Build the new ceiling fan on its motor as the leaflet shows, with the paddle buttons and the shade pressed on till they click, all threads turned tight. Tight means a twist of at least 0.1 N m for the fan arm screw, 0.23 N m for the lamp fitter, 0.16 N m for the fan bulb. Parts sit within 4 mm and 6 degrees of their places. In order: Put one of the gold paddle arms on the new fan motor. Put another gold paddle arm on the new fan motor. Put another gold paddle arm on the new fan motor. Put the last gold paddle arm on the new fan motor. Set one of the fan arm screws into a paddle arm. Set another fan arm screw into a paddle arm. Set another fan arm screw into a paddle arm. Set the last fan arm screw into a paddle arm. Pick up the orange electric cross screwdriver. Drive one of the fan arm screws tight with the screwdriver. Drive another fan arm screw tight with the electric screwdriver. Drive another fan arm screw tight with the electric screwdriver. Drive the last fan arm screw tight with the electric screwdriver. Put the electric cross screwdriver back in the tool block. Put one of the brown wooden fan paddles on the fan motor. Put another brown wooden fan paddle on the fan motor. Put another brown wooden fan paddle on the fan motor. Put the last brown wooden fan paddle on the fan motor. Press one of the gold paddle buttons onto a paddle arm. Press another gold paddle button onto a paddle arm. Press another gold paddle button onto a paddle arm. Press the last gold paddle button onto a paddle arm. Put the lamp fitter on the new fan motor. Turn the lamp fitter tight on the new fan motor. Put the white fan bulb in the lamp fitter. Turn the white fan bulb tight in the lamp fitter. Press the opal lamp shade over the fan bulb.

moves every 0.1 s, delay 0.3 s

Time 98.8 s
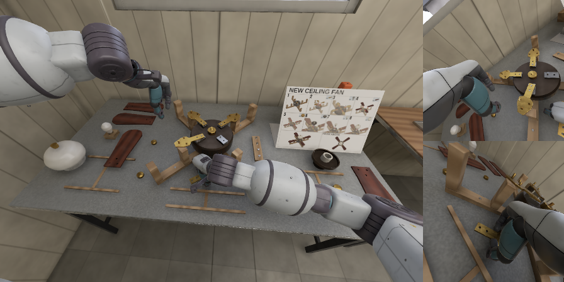C549 R489654332499600503452497588011t524534633i526578635m509554593e615610276 L456585364500600500481500402020t522470653i523414655m508446593e346528288

Rt500504498i500496498m500500497
R500499500t500504499m500500497
R500497500m500500498
R500494500
R500491500t500505498i501494498m500500498
R500490500
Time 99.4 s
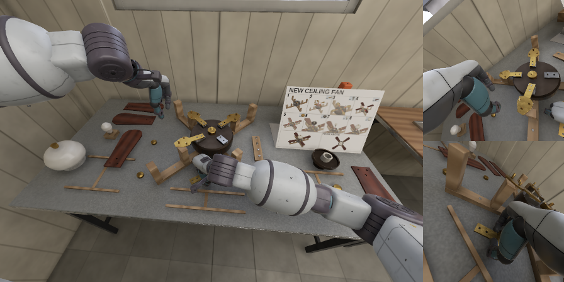C549 R489653332499600503452497588009t524536633i526577635m509555590e615610276 L456585364500600500481500402020t522470653i523414655m508446593e346528288

R500490500
R500491500t501507498i502493497m500500498
R500491500
Rt501509497i501491496m500500498
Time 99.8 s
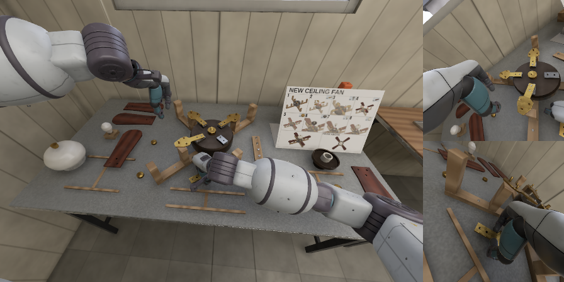C549 R489650332499600503452497588009t524536633i526576636m509555588e615609277 L456585364500600500481500402020t522470653i523414655m508446593e346528288

R500498500
Rt501510496i501490496m500500498
hold
Rt501511495i502489495m500500498
